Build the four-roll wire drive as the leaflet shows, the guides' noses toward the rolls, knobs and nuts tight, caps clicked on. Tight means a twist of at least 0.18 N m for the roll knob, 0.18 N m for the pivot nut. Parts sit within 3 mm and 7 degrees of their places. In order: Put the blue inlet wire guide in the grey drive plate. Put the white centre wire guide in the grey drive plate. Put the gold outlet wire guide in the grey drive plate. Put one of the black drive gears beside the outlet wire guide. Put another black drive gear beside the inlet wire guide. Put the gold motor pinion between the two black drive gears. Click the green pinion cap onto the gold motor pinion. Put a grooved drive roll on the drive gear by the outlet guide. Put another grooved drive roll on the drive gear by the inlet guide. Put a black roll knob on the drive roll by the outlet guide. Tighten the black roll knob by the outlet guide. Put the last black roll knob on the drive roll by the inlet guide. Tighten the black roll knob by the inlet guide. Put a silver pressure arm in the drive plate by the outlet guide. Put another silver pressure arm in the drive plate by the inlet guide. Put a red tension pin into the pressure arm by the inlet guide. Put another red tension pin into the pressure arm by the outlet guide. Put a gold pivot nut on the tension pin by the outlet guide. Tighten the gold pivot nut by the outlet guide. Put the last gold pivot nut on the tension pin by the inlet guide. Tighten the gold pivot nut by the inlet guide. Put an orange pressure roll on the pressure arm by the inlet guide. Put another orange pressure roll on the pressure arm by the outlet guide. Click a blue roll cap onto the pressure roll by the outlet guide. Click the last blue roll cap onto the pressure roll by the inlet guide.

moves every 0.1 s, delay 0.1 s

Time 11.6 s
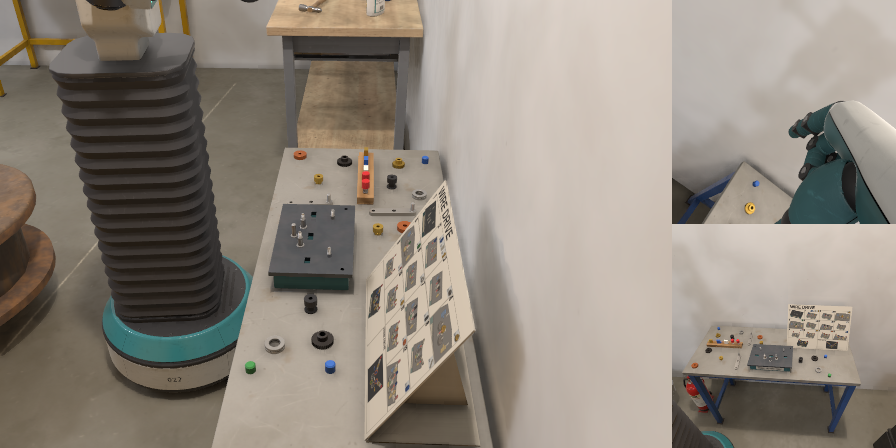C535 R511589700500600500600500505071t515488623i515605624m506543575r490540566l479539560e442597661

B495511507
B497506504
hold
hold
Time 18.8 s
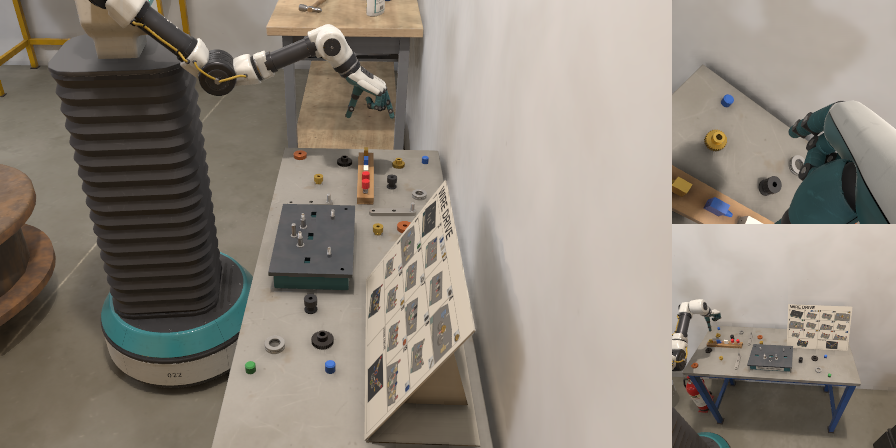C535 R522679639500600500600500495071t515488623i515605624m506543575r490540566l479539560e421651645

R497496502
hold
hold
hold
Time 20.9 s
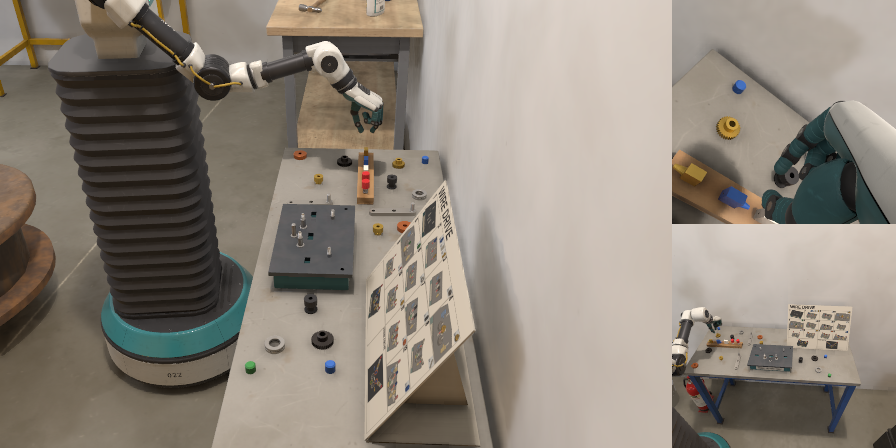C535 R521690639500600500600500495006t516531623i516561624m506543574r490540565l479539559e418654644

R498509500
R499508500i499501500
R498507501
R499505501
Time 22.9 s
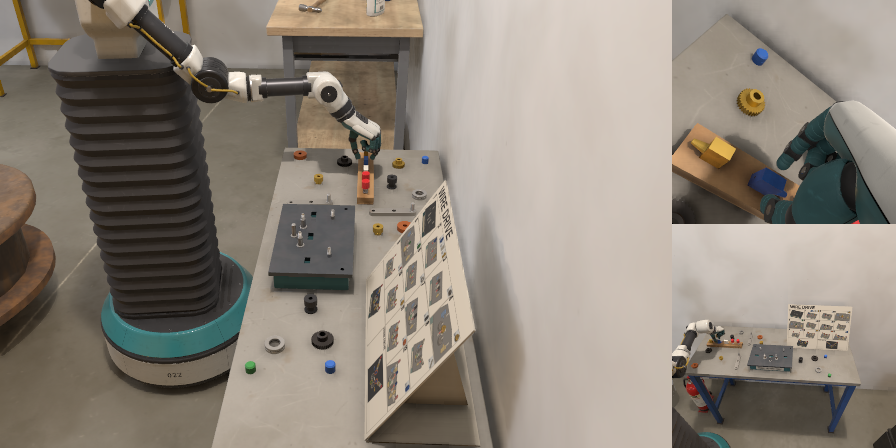C535 R520712639500600500600500493014t515526624i515567625m506543575r490540566l478539560e416656644

hold
hold
hold
Rt500505500i500496500
hold
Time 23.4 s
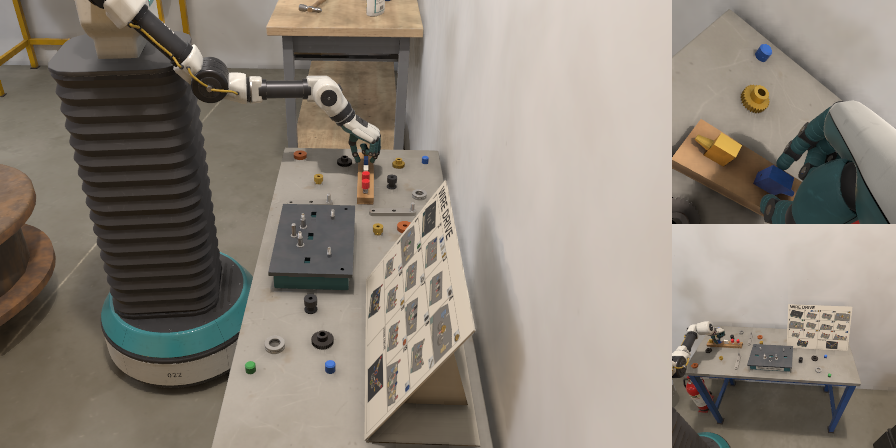C535 R520713639500600500600500493013t515527624i515567625m506543575r490540566l478539560e416656644

Rt500505500i500496500
Rt500504500i501496500
Rt500504500i501496500
Rt500504500i501496500
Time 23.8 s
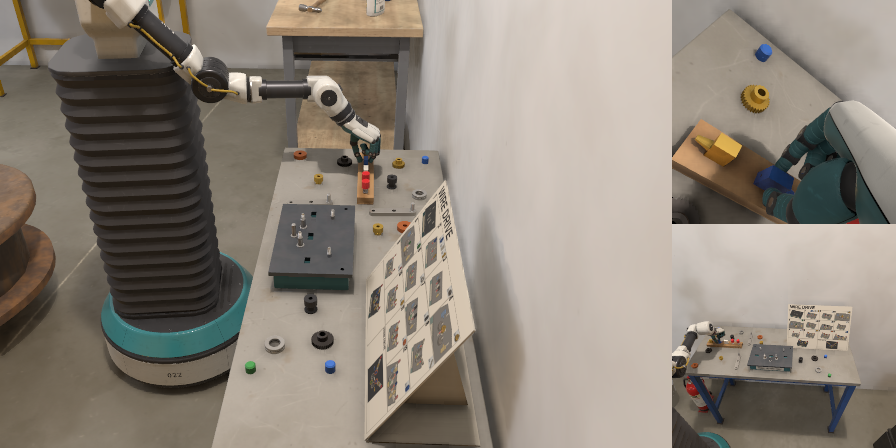C535 R520713639500600500600500493005t515532624i515562625m506543574r490540566l478539560e416656644

Rt500504500i500496500
Rt499500500i500499500
Rt500505498i500495498m500500499r500500499l501500499
Rt501510496i501490496m500500497r500500497l501500497
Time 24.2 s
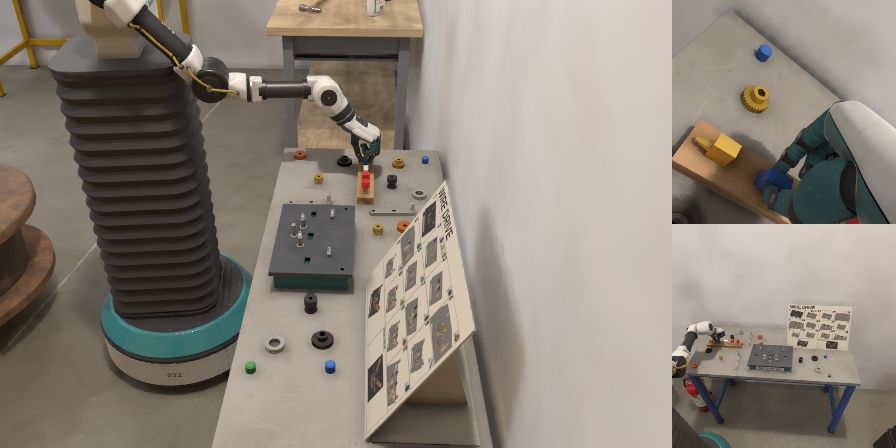C535 R520713640500600500600500493002t515535625i516559626m506543574r490540566l478539560e416656644

Rt502513496i502488496
Rt501512496m500500497r500500497l501500497
R499491500m500500497r500500497
R499479500m500500497r500500497l500500498
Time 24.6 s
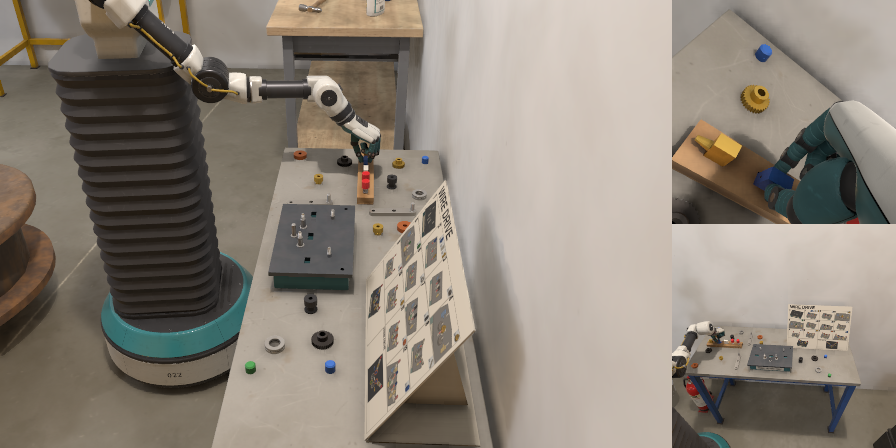C535 R520713639500600500600500493000t515536624i516558625m506543571r490540563l479539557e416656644

R497466495m500500497r500500497l500500498
R492456486
R485458471m500500497r500501497l500501498
R478471458
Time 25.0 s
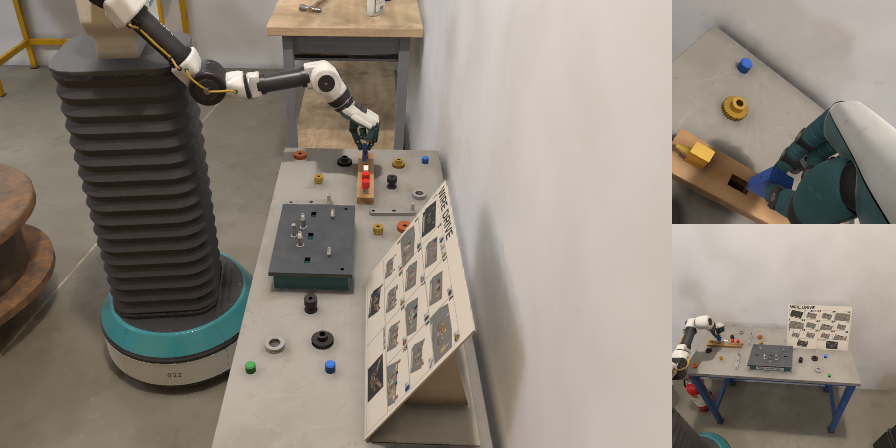C535 R518699635501600500600499493000t515536624i516558625m506544568r490540560l479539554e415657643

R474485449m500500497l500501498
R473492446m500500497r499501498
R473494446500499501500
R473494446m500501498r500501499l500501499
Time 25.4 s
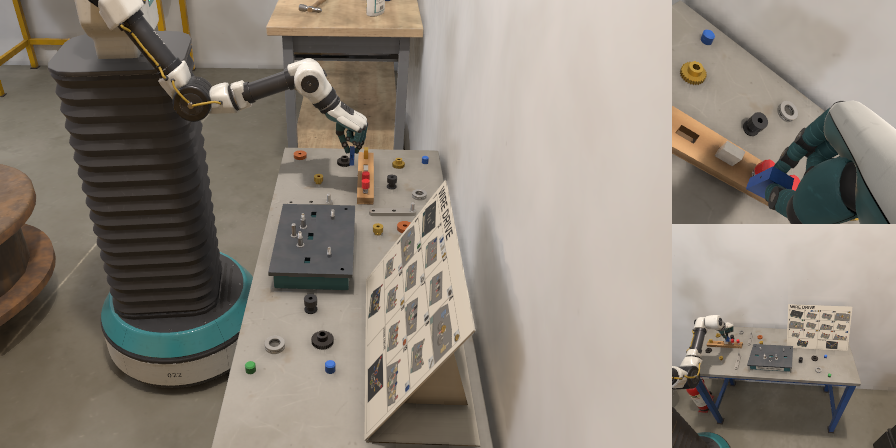C535 R508694615500600500600500493000t515536624i516558625m507544564r490541557l479541552e408662628

R473495446
R473495446t502510497r500502499
R473495447
R473494447
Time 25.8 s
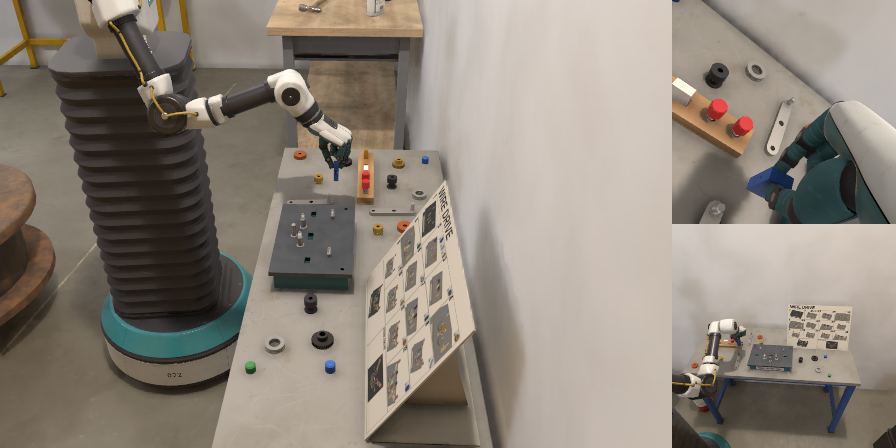C535 R497693593500600500600500494000t515536624i516558625m507545562r490542556l478542551e398663606

R474495448
R476497452500499500500
R480502460
R485507471
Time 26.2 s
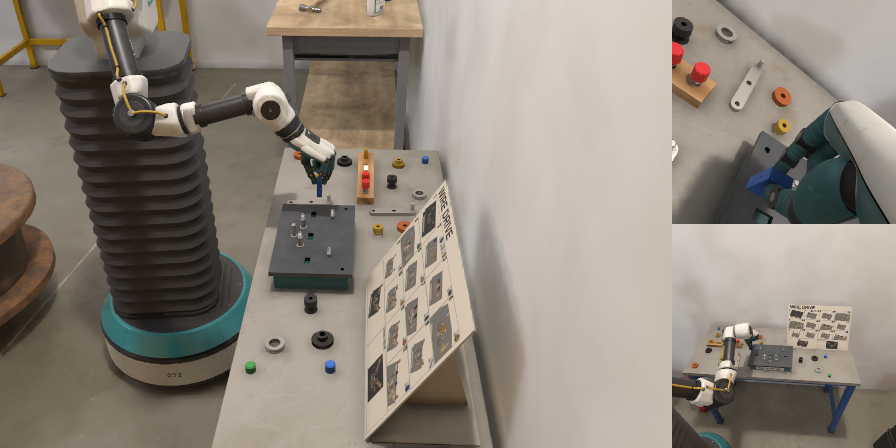C535 R487692572500600500600500495000t515536624i516558625m507545562r490543556l478542551e385655584

R491508484
R496503494
hold
hold
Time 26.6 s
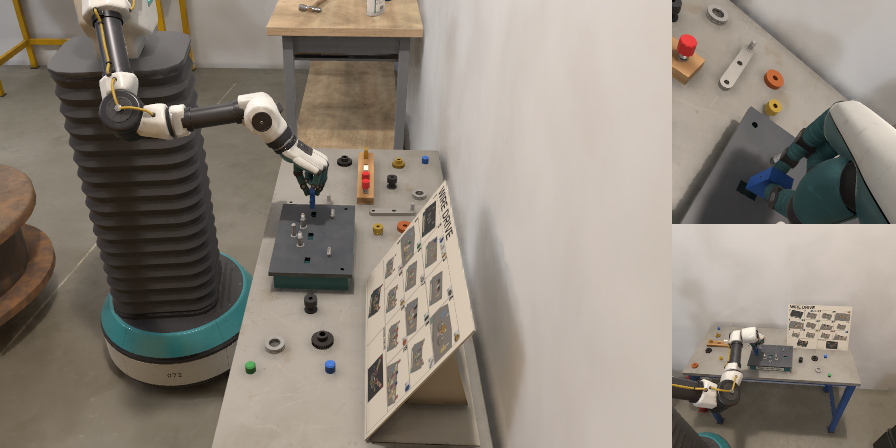C535 R484694566500600500600500495000t515536624i516558625m507545562r490543556l478542551e381650577

R499499501
hold
R500501501
R500503501
R500505501500501500500
